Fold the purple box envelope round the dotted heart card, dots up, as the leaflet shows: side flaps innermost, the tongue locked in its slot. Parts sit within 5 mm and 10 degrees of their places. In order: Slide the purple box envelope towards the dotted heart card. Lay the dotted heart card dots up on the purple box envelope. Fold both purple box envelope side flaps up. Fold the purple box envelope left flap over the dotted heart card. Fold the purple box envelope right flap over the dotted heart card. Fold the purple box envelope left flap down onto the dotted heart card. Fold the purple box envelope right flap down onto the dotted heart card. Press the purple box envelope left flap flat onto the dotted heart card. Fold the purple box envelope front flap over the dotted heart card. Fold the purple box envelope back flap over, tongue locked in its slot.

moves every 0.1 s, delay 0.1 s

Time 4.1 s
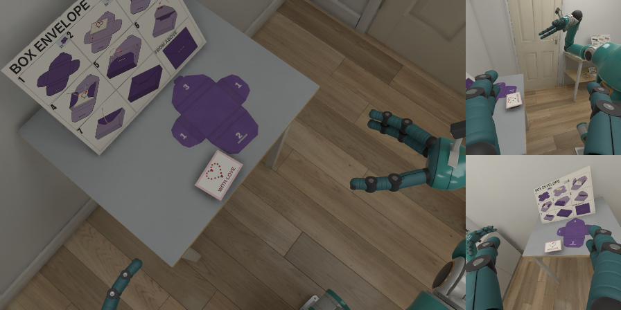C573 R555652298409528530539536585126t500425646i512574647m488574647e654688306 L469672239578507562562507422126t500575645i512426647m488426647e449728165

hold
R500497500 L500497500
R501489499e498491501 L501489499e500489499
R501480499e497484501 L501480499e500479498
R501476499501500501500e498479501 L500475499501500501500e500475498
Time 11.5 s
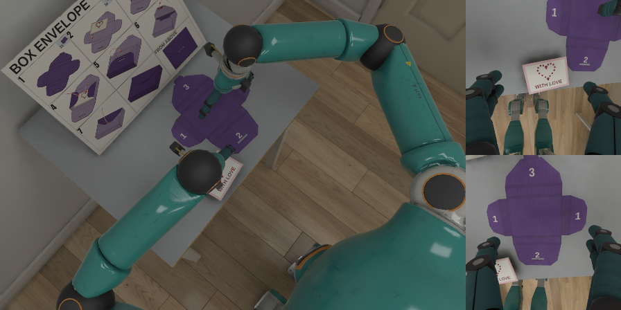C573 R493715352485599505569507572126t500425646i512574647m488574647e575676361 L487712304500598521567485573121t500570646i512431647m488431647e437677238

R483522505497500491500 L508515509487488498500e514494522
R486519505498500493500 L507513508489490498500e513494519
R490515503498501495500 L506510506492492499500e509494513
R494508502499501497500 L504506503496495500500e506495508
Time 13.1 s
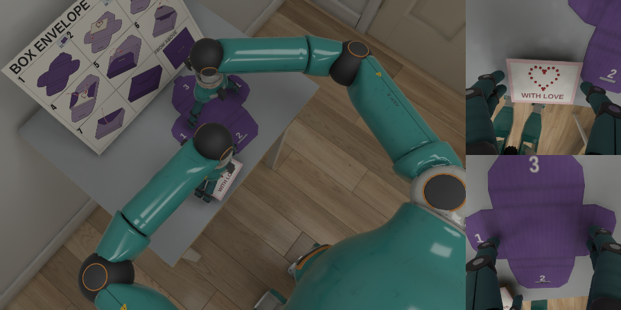C573 R485732353499600500569501572126t500425646i512574647m488574647e560683355 L491730308500600499551500586113t500565646i512435647m488435647e445678249

R500505500 Lt500496500
Li500504500m500504500
Lt500497500i500504500m500504500
hold
Lt500501500i500499500m500499500
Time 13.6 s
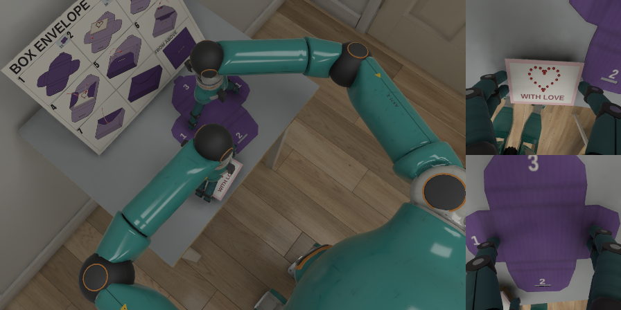C573 R485733353499600500569500572126t500425645i512574647m488574647e561684355 L491730307500600500551500586103t500561645i512441647m488441647e445678249

Lt500497501i500502500m500502500
Lt500493502i500505501m500505501
R502502498 Lt500491501i500507501m500507501
R504501497 L500498501
R509501494499501500500 L500497500t500491501i500508501m500508501
R514502491499502500500 L500497500
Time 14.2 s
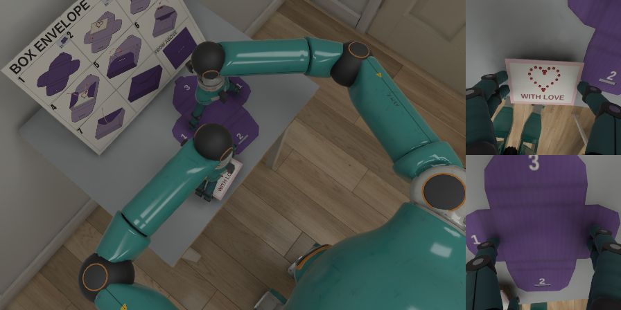C573 R486733352499600500569501572126t500425645i512574647m488574647e561684356 L491730308500600500551500586101t500560646i512442647m488442647e445678249

R516502489e514500505 L500497500
R516501489500502500500 L500497500
R516501489 L500497500
R516502489499502499500 L500497500
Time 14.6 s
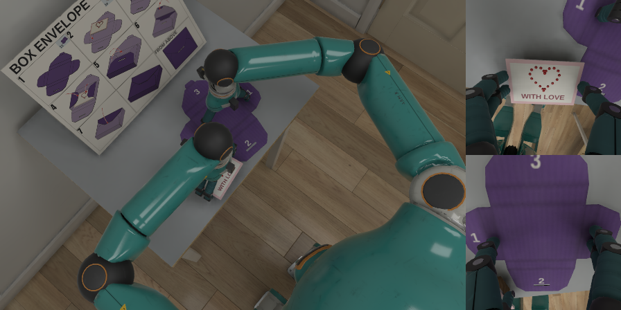C573 R493733348498600501571501570126t500425645i512575646m488574646e567684358 L491728307500600500551500586101t500560646i512442647m488442647e445677249

R515502490499502499500 L500497500
R512501493 L500497500
R507501496i500499500 L500497501
R503501498m500499500 L500497501
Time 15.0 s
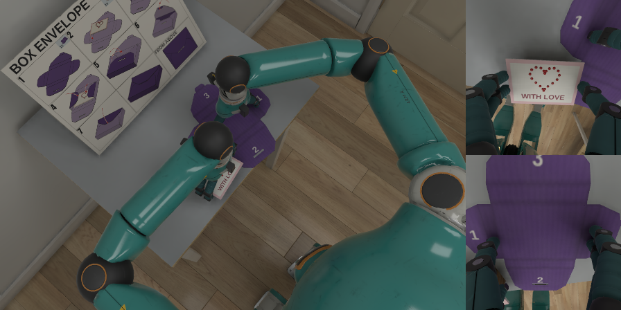C573 R499733344499600500572501569126t500425645i512575646m488574646e572685359 L491727307500600500551500586101t500560646i512442647m488442647e445676249

R502494499499500500500i500498501 L500497500
R502483498t500502501i500497501m500498501 L500497500
R507476494495500503500t500510500i500490500m500491500 L500497500
R514479488490500507500t500512500i500488500m500488500 L500497500
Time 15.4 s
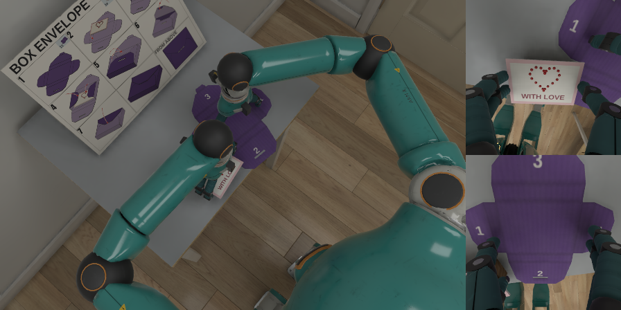C573 R499728343498600498572502569126t500426646i512572647m488573647e573683359 L491726308500600500551500586101t500560646i512442647m488442647e445676249

R520487484487500508500t500510499i500490499m500490499 L500497500
R521492483486499508500t500508499i500490499m500490499 L500497500
R520494483486499509500t500506500i500489500m500489500 L500498500
R520496483486500509500t500506500i500488500m500488500 L500498500
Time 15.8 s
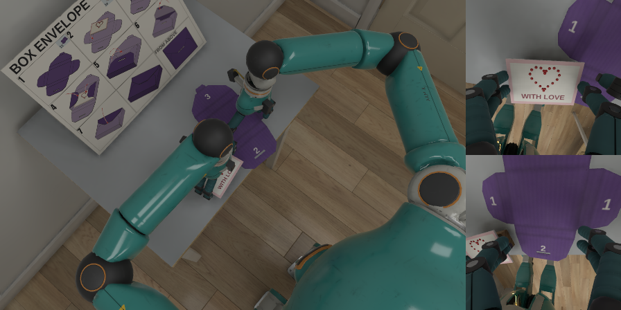C573 R508722336486597479570524567100t500440645i512557646m488557646e586684361 L491725308500600500551500586101t500560646i512442647m488442647e445675249

R521497482486499508500t500506500i500488500m500488500e539501499 L500497500
R520498482486499508500t500506500i500488500m500488500 L501497500
R520499482486499508500t500508500i500488500m500488500 L501495504500501500500
R521500482486499509500t500509500i500488500m500488500 L502490510500502500500
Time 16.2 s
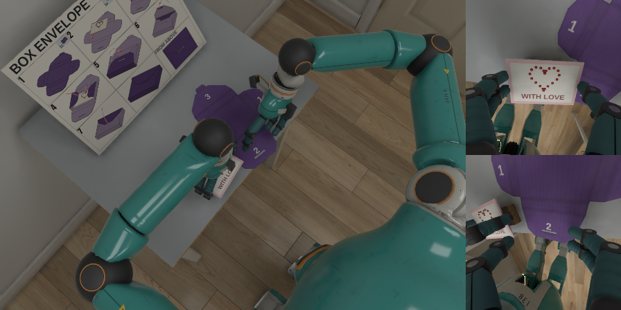C573 R517721327474588460565547560077t500448646i512542647m488543647e603685361 L491723308500600500552500586101t500560646i512442647m488442647e445675249

R520503483486499509500t500509500i500488500m500488500 L504491519500504500500
R520507483486499508500t500509500i500495500m500495500 L507496530500507500500
R517510486488499507500t500509500i500495500m500495500 L507501536500508500500
R513510489491499506500t500512500m500496500 L507502537500508500500
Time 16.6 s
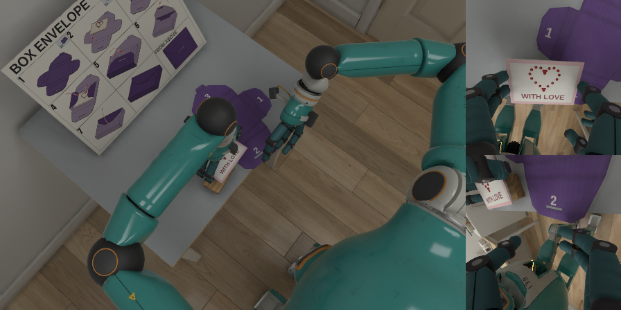C573 R525722319464574443557566549055t500459646i512531647m488532647e619686357 L493721318501600499558500581101t500560646i512442647m488442647e450672255

R508507493494500504500t500501500i500498500m500498500 L508503537500509500500
Rt500504499i500495499m500495499 L508503537501509500500
Rt500505500i500499500m500499500 L508506536501508500500
R500500500t500504500i500499500m500499500 L507509536501508500500
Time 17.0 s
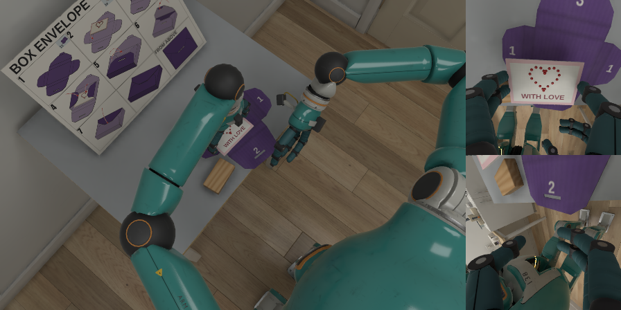C573 R528724317461568438553572544044t500466645i512527646m488527646e626688354 L497722335501600499569500573101t500560646i512442647m488442647e463671266

Rt500506499i500496500m500496500 L506513527501506500500
Rt500501500i500499500m500499500 L503516513
Rt500501500i500502500m500501500 L500513504501501501500
Ri500503500 L500506501
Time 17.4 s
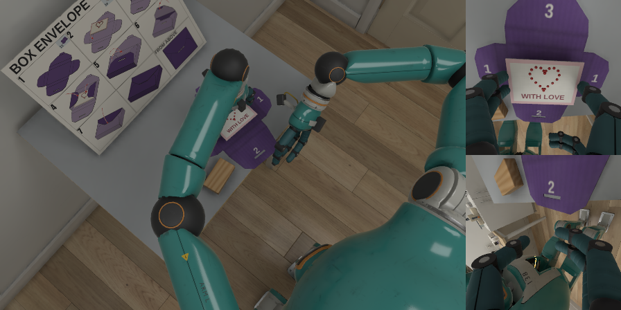C573 R528725317461568438553572544037t500471645i512525646m488525646e626688354 L499728344501600499573500568101t500560646i512442647m488442647e475671273

L501501500501500500500
L500500500
hold
hold
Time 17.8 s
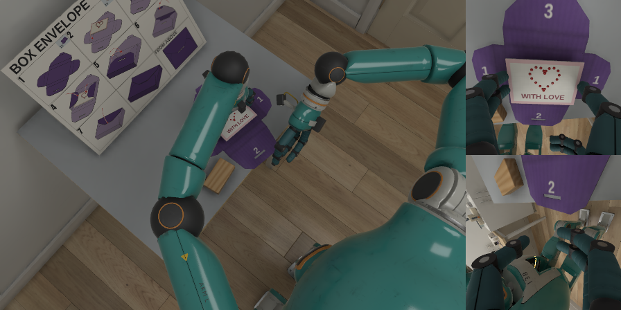C573 R528725317461568438554572544040t500471645i512528646m488527646e626688354 L499729344500600500574500568101t500560646i512442647m488442647e475672273

L499503500500501500500
L498506499501502500500
L497509499501503499500
L498510500
L499509500500501500500
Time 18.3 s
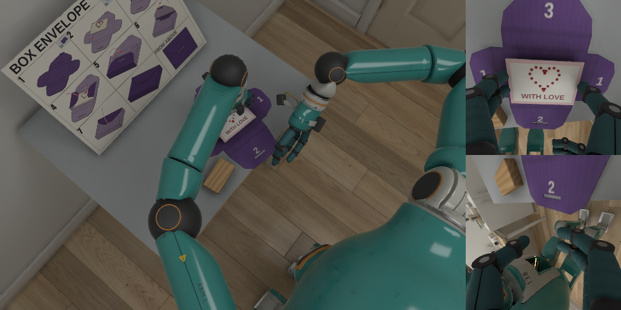C573 R528725317461568438554572544040t500471645i512528646m488527646e626688354 L498731344501600501576499565101t500560646i512442647m488442647e474674272

L500507500
hold
hold
R496503500500502498500 Lt500496500i500504500m500504500
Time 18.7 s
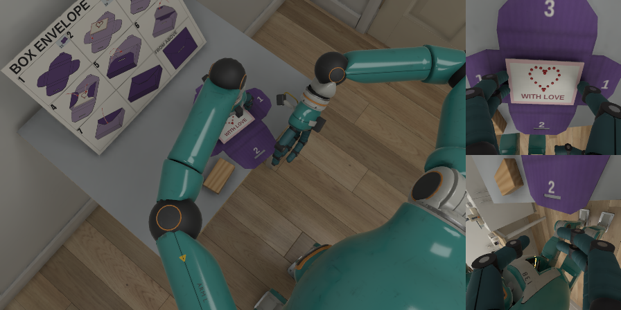C573 R528724317461568438554572544040t500471645i512528646m488527646e626688354 L498734344501600501576499565101t500560646i512442647m488442647e474675272

R493506501499504497500 L500500500t500499500i500499500m500499500
R494509501 L500498500t500501500i500498500m500498500
R497511502 Lt500502500i500497500m500497500
R498512502 L498498502t500504500i500496500m500496500
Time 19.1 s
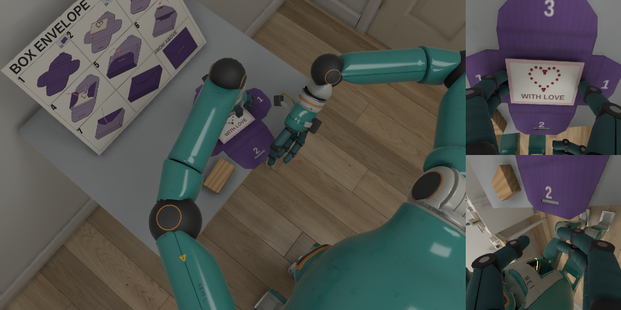C573 R526727317461568438557571542040t500471645i512528646m488527646e624689354 L498733344501600500576499565103t500561646i512441647m488441647e474675272

R498511502 L497498504t500508500i500492500m500492500
R498508503 L497499504t500510500i500489500m500490500
R497505504 L498501503m500492500
R496501505 L499504501
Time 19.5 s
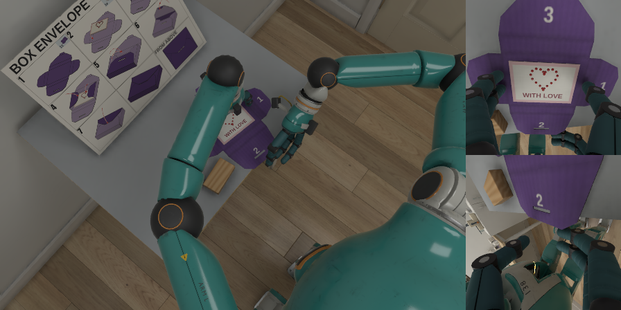C573 R525732318461568438557571542040t500471645i512528646m488527646e623692354 L496733345501600500576499565121t500570646i512432647m488432647e475674273

R496498505 L500507500
R497494504501500500500
R497488503501501500500 L500503500
R496482503502501501500
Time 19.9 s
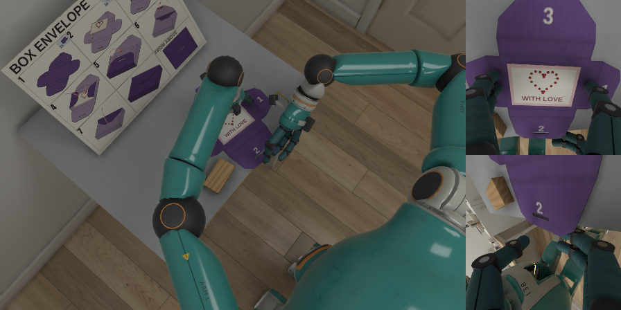C573 R524731320461568439557571542040t500471645i512528646m488527646e622693354 L496734345501600500576499565126t500573646i512427647m488428647e476675273

R496479503502501502500 Li500501500m500501500
R494476505503501502500
R491474509503502502500
R488475513503502502500i500499500
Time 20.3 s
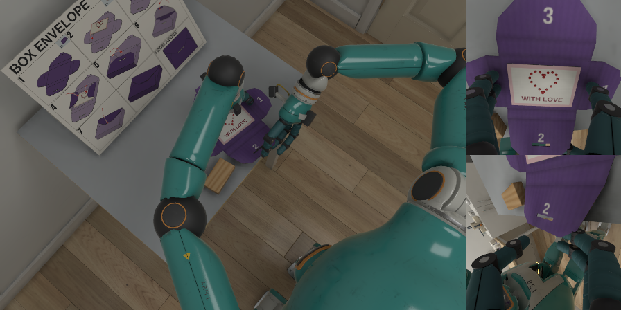C573 R522722322458570442556570544040t500471645i512529646m488527646e621688356 L496734345500600500576500565126t500574646i512427646m488427646e476675273

R486477516503502502500
R483481519503502503500i500498500 Li500502500
R483487519502501503500
R488493514 Li500502501
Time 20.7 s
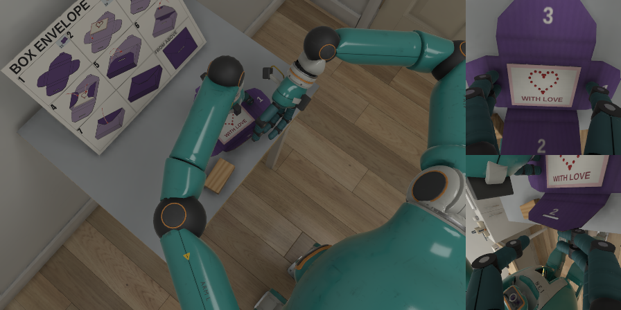C573 R516712329454571446555570545040t500471645i512528647m488527646e616685358 L496734345500600500576500565126t500574646i512427646m488428646e476675273

R496498506501500500500 Lt500499500
R506504495
R514508488499500499500 Lm500502501
R521513486497499498500
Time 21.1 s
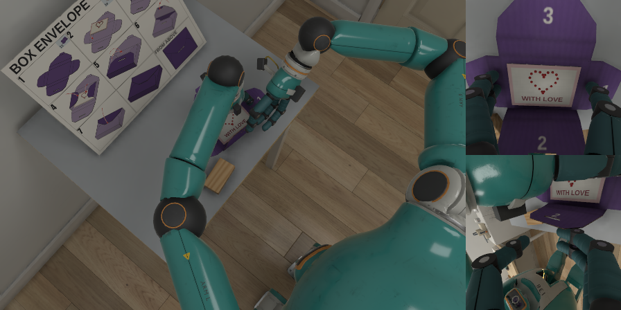C573 R514711331453571447554570546039t500471645i512527646m488527646e614685358 L496734345500600500576500565126t500573646i512428646m488428646e476675273

R524515488497498498500
R525515496498498498500i500501500
R524513506t500496500i500505500m500505500 L499501500
R522508517t500488500i500513500m500513500 L499495500
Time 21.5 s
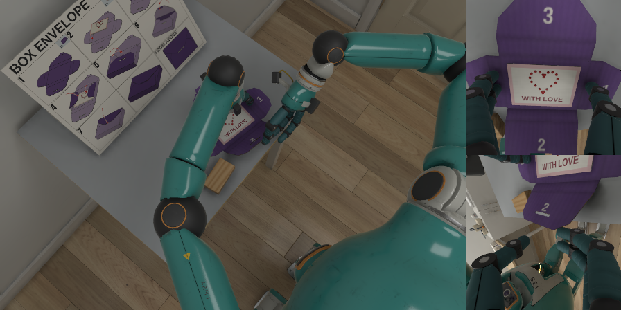C573 R524716327456570444556570544039t500471645i512527646m488527646e624684355 L496734345500600500576500565126t500573646i512428646m488428647e476675273

R517501525500501500500t500484500i500516500m500516500 L499488499t500496500i500505500m500505500
R508498529502502501500t500488500 L496481496503500497500t500488500i500512500m500511500
R499498531503502501500 L492478493505500494500i500511500m500511500
R492499530503502501500 L490484491505500493500t500491499i500511499m500510499
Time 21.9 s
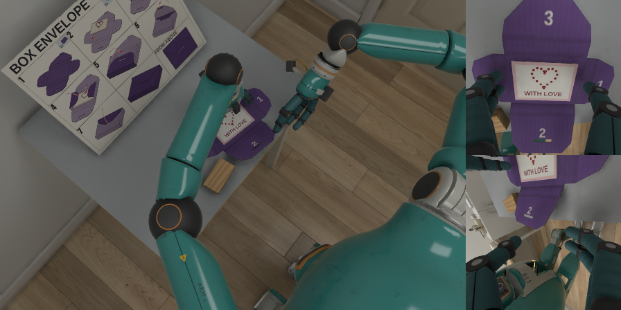C573 R531718337454570445556570544068t500457645i512542647m488542647e630680353 L496729345502600502576497565116t500567646i512435647m488434647e472673272

R486500529503502501500 L491491491505500493500t500494500i500511500m500510500
R483500527503502501500 L491495491505500494500t500495500i500511500m500511500
R482500526503502501500 L491495491505500494500t500494500i500512500m500512500
R481501526504502501500 L491496491505500494500t500493500i500511500m500511500
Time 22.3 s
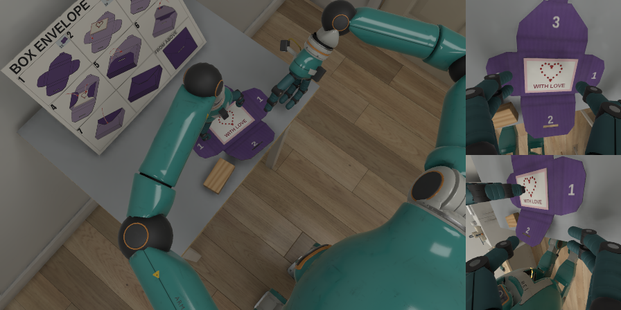C573 R525718350452572450556569546072t500455645i512544647m488544646e624684355 L492724341512599510575484564092t500557646i512449647m488448647e460674264

R481502524504502501500 L491496491505500494500t500492500i500512500m500511500
R486505517 L491497491505500494500t500491500i500505500m500511500
R491508510 L491497491505500494500t500491500i500505500m500505500
R496506504501501500500 L491497492505500494500t500491500i500504500m500504500
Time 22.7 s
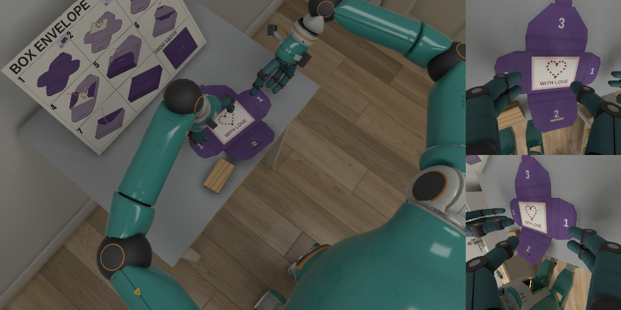C573 R518719360450573454556568547072t500455645i512544647m488544646e615687358 L488722337521596518573472562070t500548646i512461647m488461647e451677256

L491497492505500494500t500491500
L491498491505500494500t500499500m500503500
L491498491505500493500t500496499i500505499m500505499
L491499491505500493500t500499500i500501500m500501500
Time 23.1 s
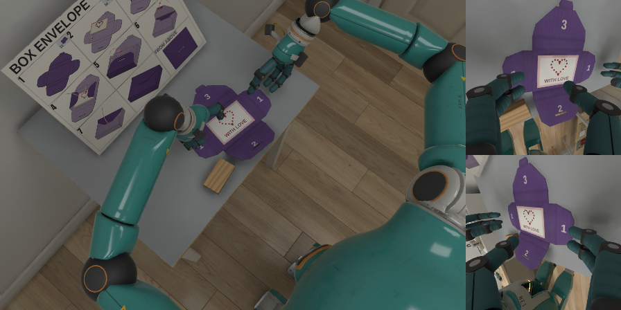C573 R517720361450573455556568547072t500455645i512544647m488544646e614688358 L484721333529592526570461560057t500539646i512465647m488465647e445680248

L491500491505500494500t500494499i500503499m500502499
L492501491505500494500t500498500i500498500m500498500
L491501492505501494500
L491503492505501494500
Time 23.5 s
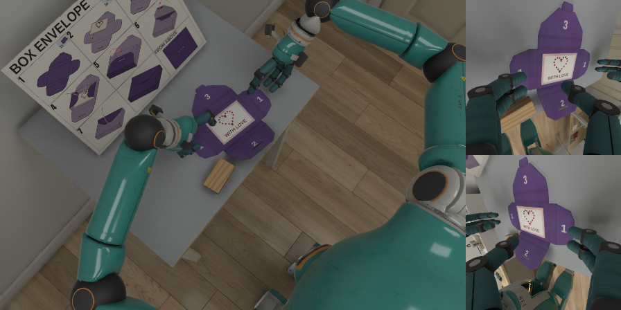C573 R517720361449573455556568547072t500455645i512544647m488544646e614688358 L481721330538586533566450556050t500535645i512467646m488468646e439685239

L492505492505500495500
L495508494503500496500
L497509497501500498500
L500507500
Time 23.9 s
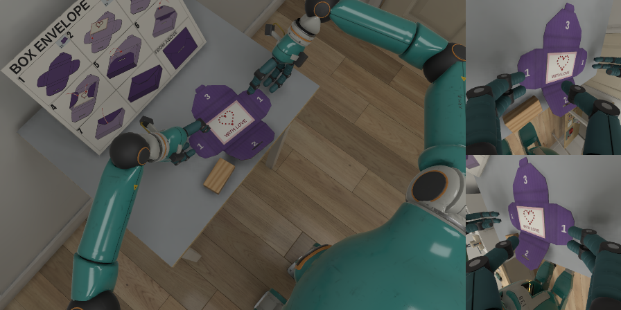C573 R517720361449573455556568547072t500455645i512544647m488544646e614688358 L478723326545581538562441552053t500536645i512466646m488466646e437690232

hold
hold
hold
R500503499 L500503500
R500507499500500501500 L500507500
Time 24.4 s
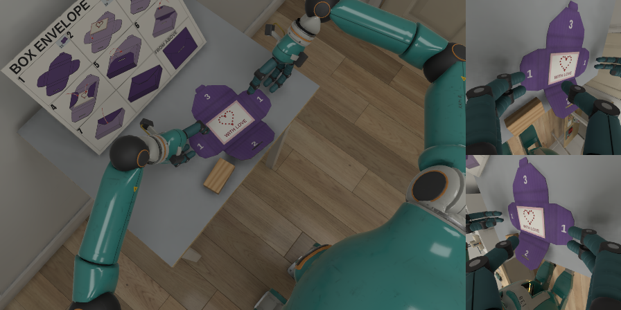C573 R517720361449573455556568547072t500455645i512544647m488544646e614688358 L478724326545581538562441552053t500536645i512466646m488466646e437691232

R500511499501500502500 L501511500500499499500
R501512498501500502500 L501512501
R501510499 L500510501
R500508500 L500508501
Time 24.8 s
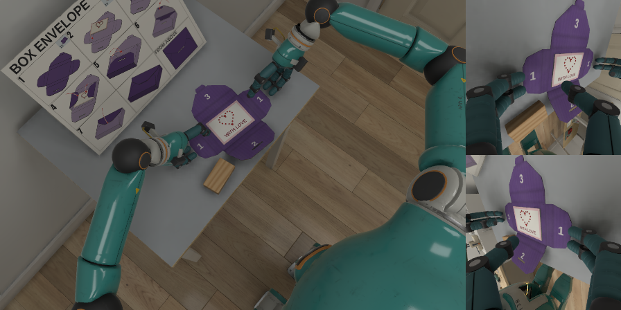C573 R517724360448573455555569548072t500455645i512544647m488544646e616690357 L478729327546580539561440553053t500536645i512465646m488466646e437693231

hold
R500502500500500500500 L500503500
hold
Li500499501
Ri500502500 L500502500i500498501m500498501
R498501499m500502500 L501501501m500497501
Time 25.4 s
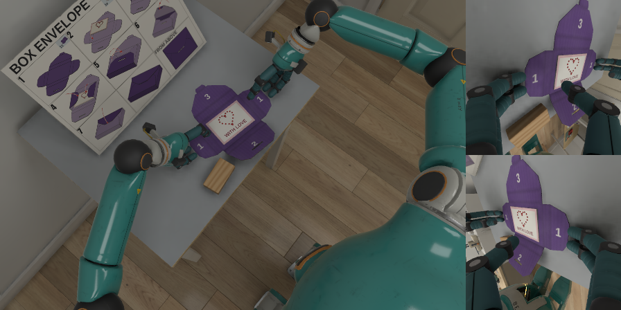C573 R517726360448573456554569548071t500455645i512543646m488543646e616691357 L478730327545580539561440553051t500536645i512467646m488467646e438694231

R497500498m500502501 L503500503
R496499497m500503501 L504500504i500497501
R496499497 L504500503
R497498498 L503498502
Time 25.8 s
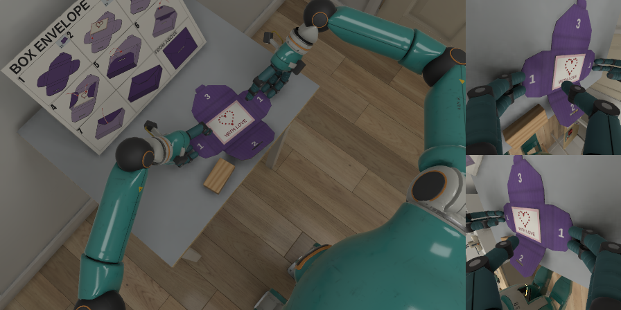C573 R515726359448573456555569548073t500455645i512545646m488545647e615691357 L479730328545580539561441553053t500536645i512465647m488465647e438694232

R497496498i500499500 L503496502m500499500
R497493498m500499500 L503493502
R498491497 L503490502i500502499m500502500
R497490496i500496501m500496500 L504490503i500504499m500504500
